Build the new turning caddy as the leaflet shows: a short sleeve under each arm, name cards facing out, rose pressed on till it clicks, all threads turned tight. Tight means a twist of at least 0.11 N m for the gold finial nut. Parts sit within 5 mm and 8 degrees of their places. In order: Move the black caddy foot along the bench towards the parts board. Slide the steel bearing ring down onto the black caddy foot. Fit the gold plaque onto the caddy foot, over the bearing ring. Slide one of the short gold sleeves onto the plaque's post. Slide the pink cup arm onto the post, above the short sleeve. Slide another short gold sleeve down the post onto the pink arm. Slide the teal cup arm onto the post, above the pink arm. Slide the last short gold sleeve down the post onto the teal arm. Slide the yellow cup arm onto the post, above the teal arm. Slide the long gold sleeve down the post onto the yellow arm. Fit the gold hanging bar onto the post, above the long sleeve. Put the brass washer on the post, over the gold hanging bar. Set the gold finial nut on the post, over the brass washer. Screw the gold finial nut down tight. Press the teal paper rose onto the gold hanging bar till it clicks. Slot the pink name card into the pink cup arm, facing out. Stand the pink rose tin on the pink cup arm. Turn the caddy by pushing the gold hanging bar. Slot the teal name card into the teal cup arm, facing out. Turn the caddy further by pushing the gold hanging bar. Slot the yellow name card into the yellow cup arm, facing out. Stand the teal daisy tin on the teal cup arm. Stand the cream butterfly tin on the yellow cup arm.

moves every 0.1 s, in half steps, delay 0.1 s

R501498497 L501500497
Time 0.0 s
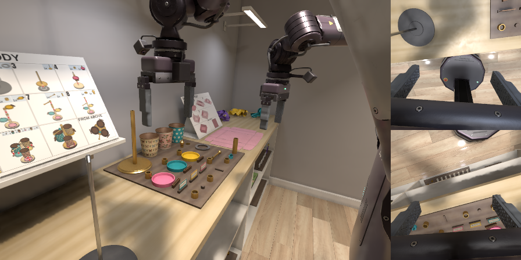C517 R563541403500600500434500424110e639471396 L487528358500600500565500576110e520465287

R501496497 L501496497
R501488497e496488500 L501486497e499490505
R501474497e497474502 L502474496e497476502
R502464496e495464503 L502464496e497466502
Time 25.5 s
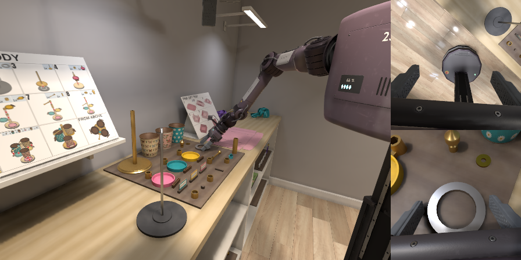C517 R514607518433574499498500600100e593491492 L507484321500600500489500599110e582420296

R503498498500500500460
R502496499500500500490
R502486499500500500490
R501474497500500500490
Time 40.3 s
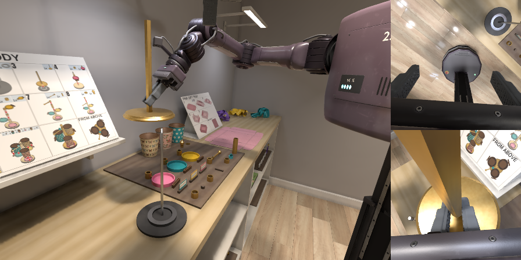C517 R466526395442574466449500586016e554484474 L507484321500600500489500599110e582420296

R516498477
R524496463
R530498452500498500500
R533498446
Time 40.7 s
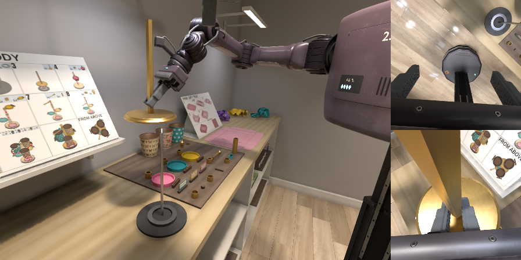C517 R468526391442574466449500586016e553484473 L507484321500600500489500599110e582420296

R533500446
R532500449
R531500454500498500500
R522504466
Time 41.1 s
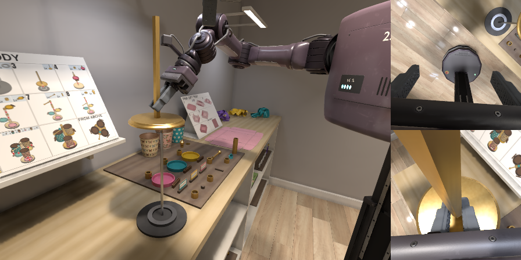C517 R474526381443574465448500585016e548484469 L507484321500600500489500599110e582420296

R513508483
R508506493
hold
hold
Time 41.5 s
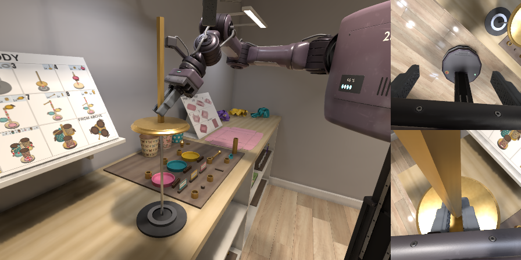C517 R478528375443574465447500585016e546485467 L507484321500600500489500599110e582420296

hold
R503500501501500502500
R503504501
R504510500
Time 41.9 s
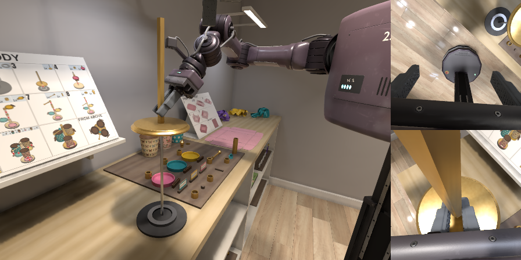C517 R478529375443574465447499585016e546485467 L507484321500600500489500599110e582420296

R504514500
R502516499e498500501
R502514499
R503510498
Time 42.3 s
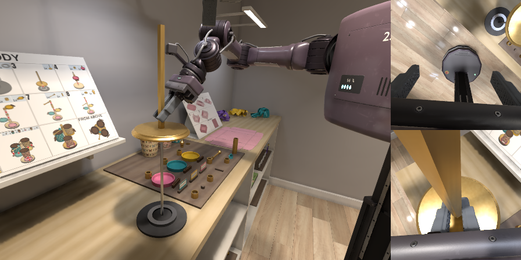C517 R478532375443574465447500585016e547486467 L507484321500600500489500599110e582420296

R504510500
R502512499
R502512499
hold
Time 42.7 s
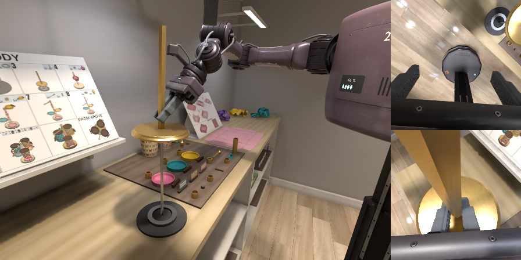C517 R478532375442573465448499585016e547486468 L507483321500600500489500599110e581420296

hold
R502506499
R500502500
hold
R501500497
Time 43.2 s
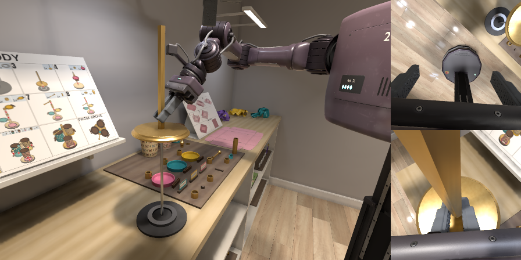C517 R478532375443574465447500585016e547486467 L507484321500600500489500599110e581420297

R503500498
hold
R504500500
hold
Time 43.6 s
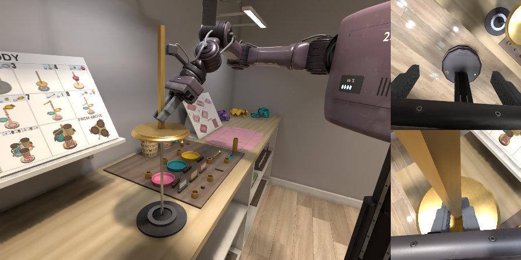C517 R478532375443574465447499585016e547486467 L507484321500600500489500599110e581420297

R503500501
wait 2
R502502499
R502506499
R502510499
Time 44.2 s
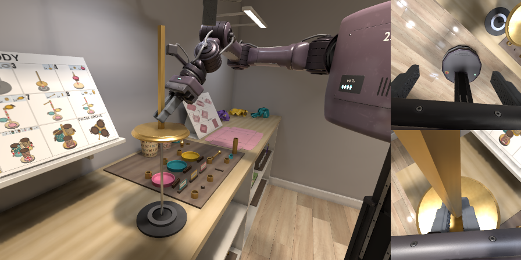C517 R478532375443574465447500585016e547486467 L507484321500600500489500599110e582420296

R502512499
hold
hold
R502502499
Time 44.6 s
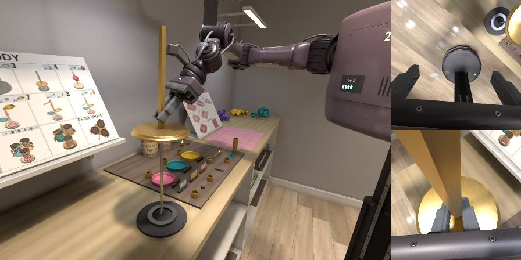C517 R478532375442573465447499585016e547486468 L507484321500600500489500599110e581420297

R502492499
R502474499
R501458502
R495466515
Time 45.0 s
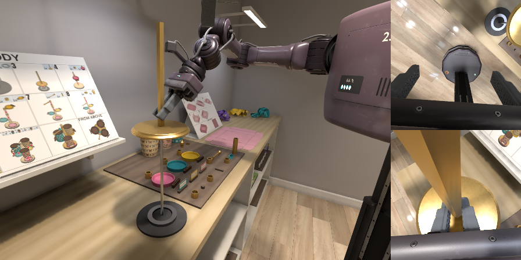C517 R477529375443575465447500585016e547485467 L507484321500600500489500599110e581420297

R485482530
R473492548500502500500
R463494563
R463494563
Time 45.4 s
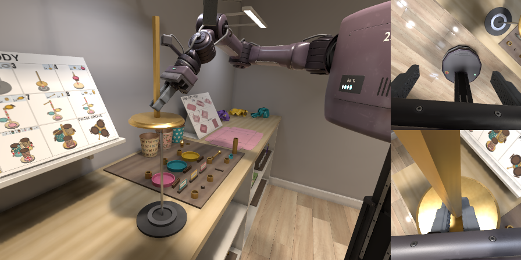C517 R472526384443574466448499585016e549484470 L507484321500600500489500599110e582420296

R470494555
R480494537499502503500
R492496521
R498496508
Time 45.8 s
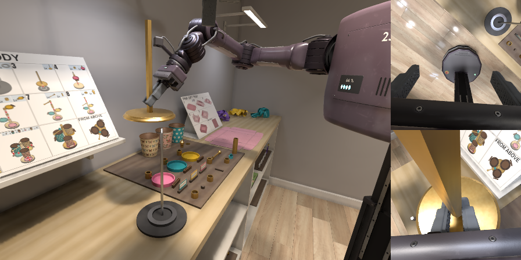C517 R466526394442574466448500586016e554485474 L507484321500600500489500599110e582420296

hold
hold
R503498498
hold
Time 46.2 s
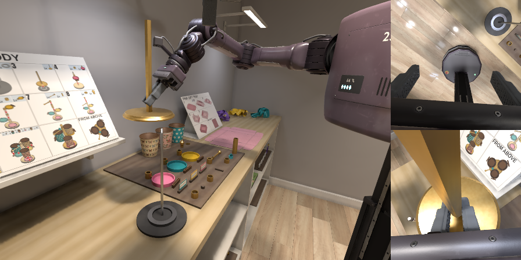C517 R465526395442574466449499586016e554485475 L507484321500600500489500599110e582420296

hold
R509498488
R516498477
R524498463
R532498451502498499500
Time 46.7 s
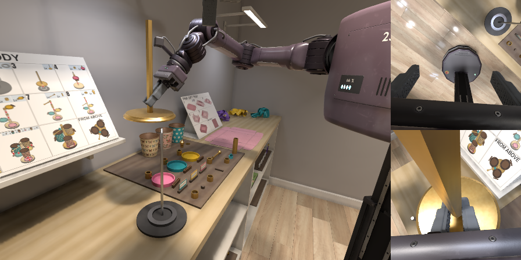C517 R467526393442574466449499586016e554485474 L507484321500600500489500599110e582420296

R534500448e478490478
R533498446
R534498448
R531502454499498498500
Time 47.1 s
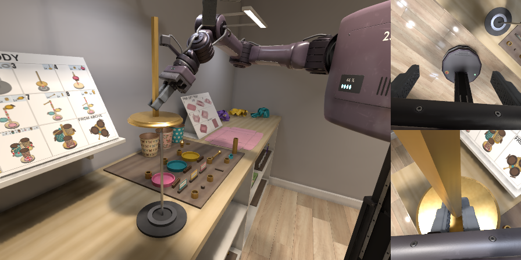C517 R473526382442574466448499585016e549483470 L507484321500600500489500599110e582420296

R522506466
R512508481
R506506494
hold
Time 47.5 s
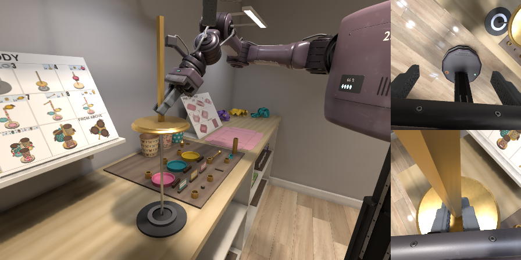C517 R478528375443575465448500585016e546484467 L507484321500600500489500599110e582420296

R504496500
hold
hold
hold
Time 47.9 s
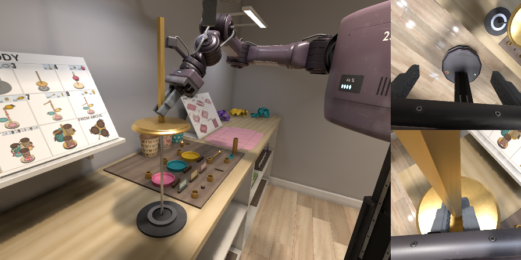C517 R478528375443575465447500585016e546484467 L507484321500600500489500599110e582420296

R501502497
R501506497
R503510498499502503500
R504514500
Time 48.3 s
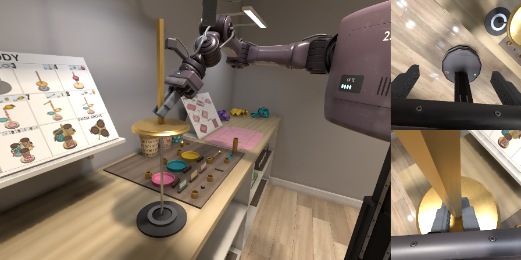C517 R478529375443575465448500585016e546484467 L507484321500600500489500599110e582420296

R502516499500500500500
R502514499
R503510498
R503510498
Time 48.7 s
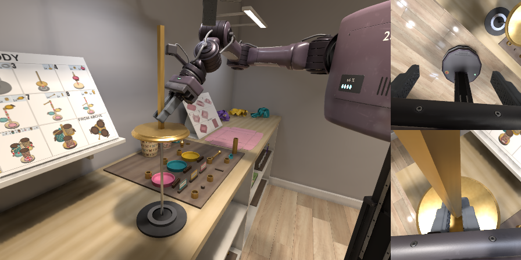C517 R478532375443574465448500585016e547486467 L507484321500600500489500599110e582420296

R503512498
hold
hold
R502506499
R500502500
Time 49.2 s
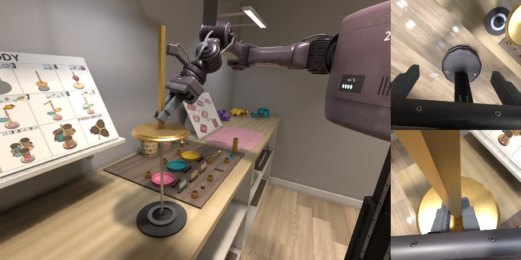C517 R478532375442574465448500585016e547486467 L507484321500600500489500599110e581420296

R502502499
R502500496
hold
R505500497
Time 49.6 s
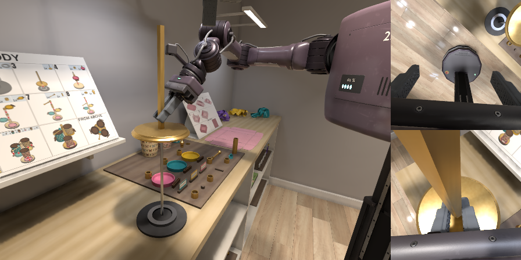C517 R478532375443574465448500585016e547486467 L507484321500600500489500599110e581420296

R504500500
hold
R503502501
hold
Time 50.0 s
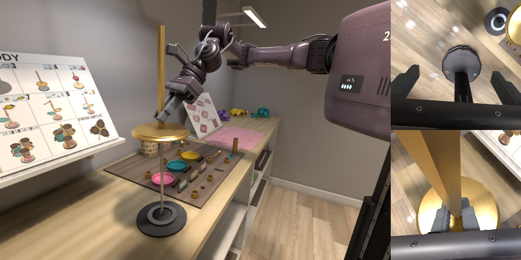C517 R478532375443574465448500585016e547486467 L507484321500600500489500599110e581420296

R502502499
hold
R502506499
R503510498
R503512498
hold
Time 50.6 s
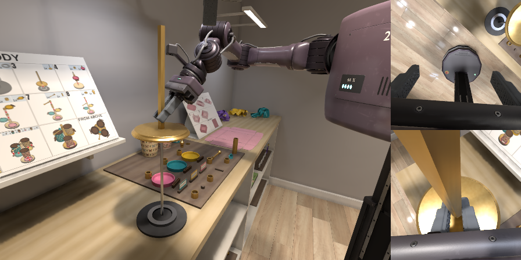C517 R478532375442574465448500585016e547486467 L507484321500600500489500599110e581420296

R502512499
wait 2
R502502499
R502492499
R502474499
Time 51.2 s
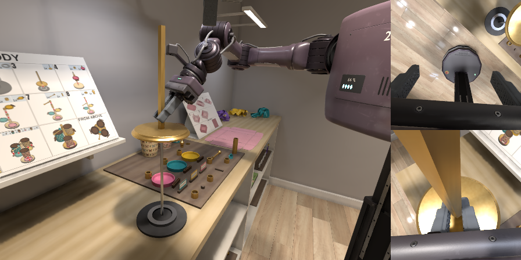C517 R478532375442574465448500585016e547486467 L507484321500600500489500599110e581420296

R501458502
R495466515
R485482530
R471492549
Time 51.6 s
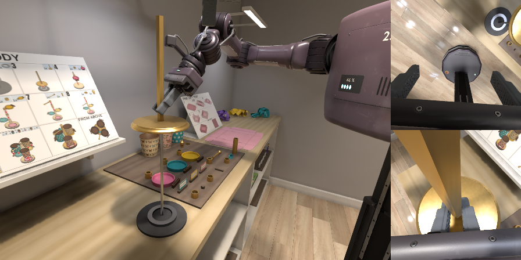C517 R477527376443574465448500585016e547484467 L507484321500600500489500599110e582420296

R463494563
R464496565499502503500
R470496555
R480494537
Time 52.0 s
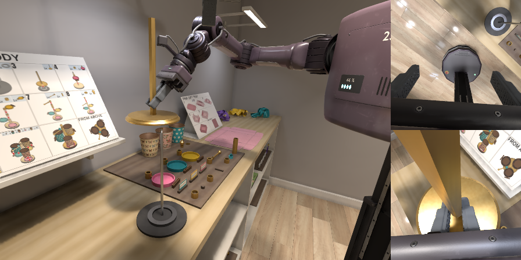C517 R470526387443574465448500585016e552485473 L507484321500600500489500599110e582420296

R490494522
hold
R500498500
hold
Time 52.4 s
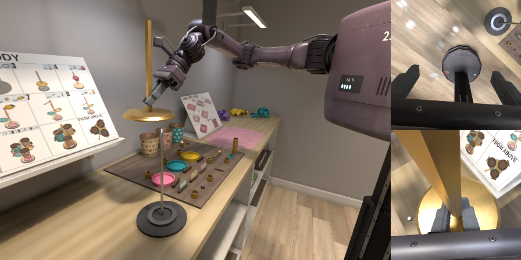C517 R466526395442574466449499586016e554485475 L507484321500600500489500599110e582420296

hold
hold
hold
hold
hold
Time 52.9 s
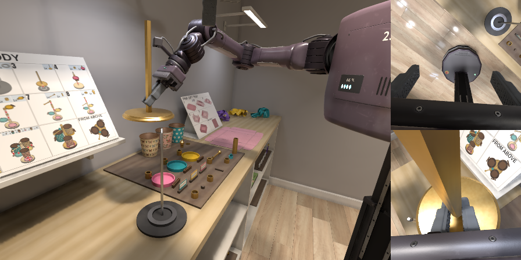C517 R465526395442574466449499586016e554485475 L507484321500600500489500599110e582420296

R509496488
R516496477
R524498463e483494487
R532500451e478494483
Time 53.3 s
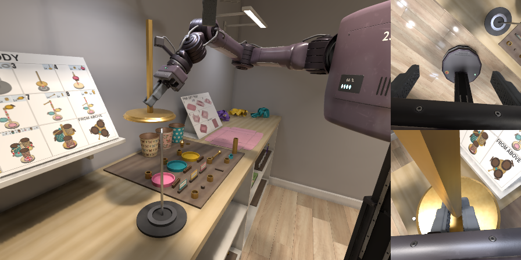C517 R467526392442574466449499586016e554485474 L507484321500600500489500599110e582420296

R536498447502500499500e480496477
R536498447e476494475
R534498448499498498500
R533502453
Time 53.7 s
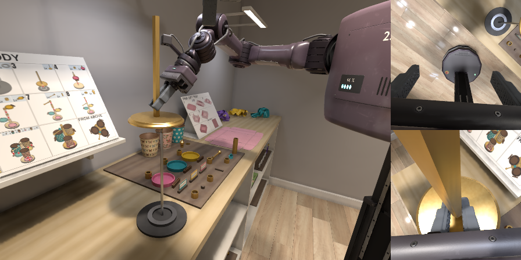C517 R474526381442574466449499586016e549483470 L507484321500600500489500599110e582420296

R523506468
R513508483
R508506493
hold
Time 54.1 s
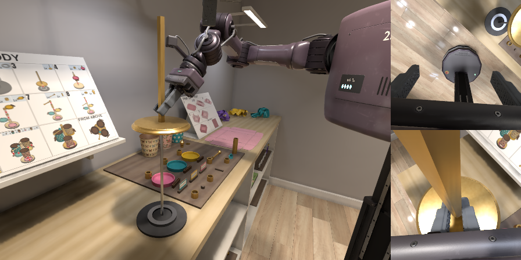C517 R478528375443574465448500585016e547484467 L507484321500600500489500599110e582420296

hold
hold
R502500499
R502506499501500502500
R502510499
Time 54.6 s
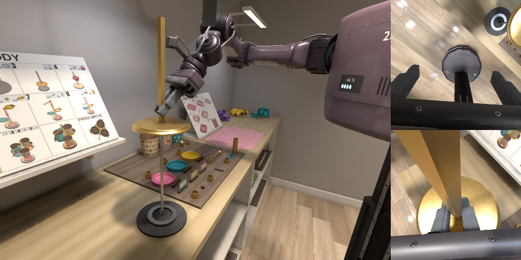C517 R478528375443574465448500585016e546484467 L507484321500600500489500599110e582420296

R503514498
R504514500
R504514500
R502510499
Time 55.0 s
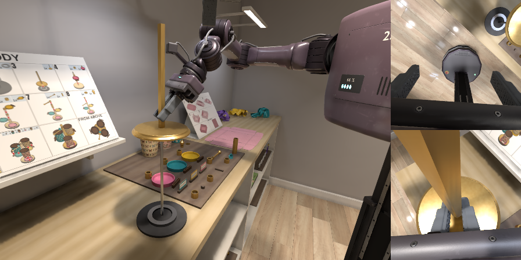C517 R478531375443574466448499585016e547485467 L507484321500600500489500599110e582420296

R502506499
R503502498
hold
hold
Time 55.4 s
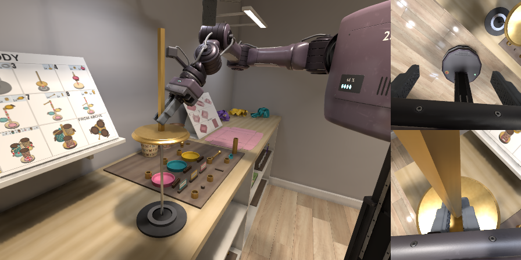C517 R478534375442574466448499585016e547486467 L507484321500600500489500599110e582420296

hold
R504510500
R504524500
R502548499
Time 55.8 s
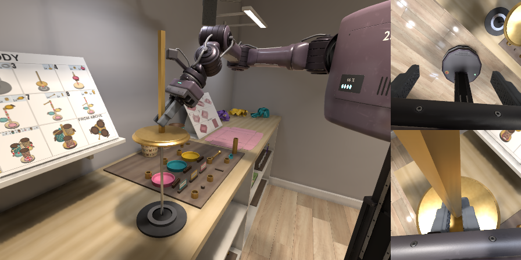C517 R478535375442574465448499585016e547487467 L507484321500600500489500599110e582420296

R502572499
R503584498
R504590500
R504594500
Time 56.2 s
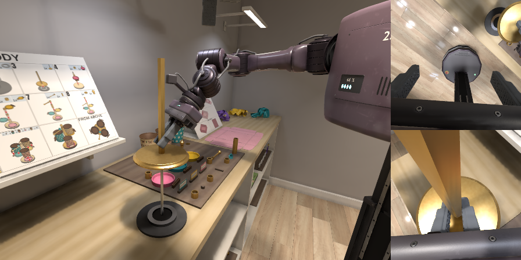C517 R478552375443574466448499585016e548493468 L507484321500600500489500599110e582420296

R503594498e499534491
R503596498e498534489
R504594500e499536487
R503592498e497536483
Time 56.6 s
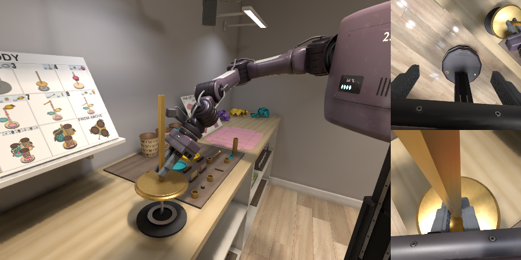C517 R478574375443574466448500585016e549501467 L507484321500600500489500599110e582420296

R503588498
R504570500
R504552500
R503536498
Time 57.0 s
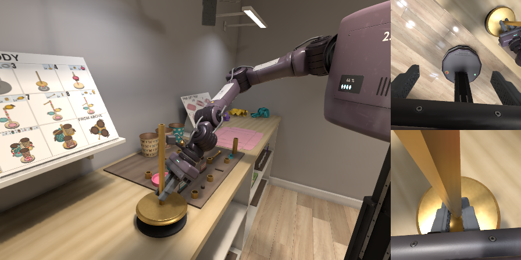C517 R478592375443574465448500585016e548509463 L507484321500600500489500599110e582420296

R503522498
hold
R504500500
R504498500
hold
R503498498501498502522
hold
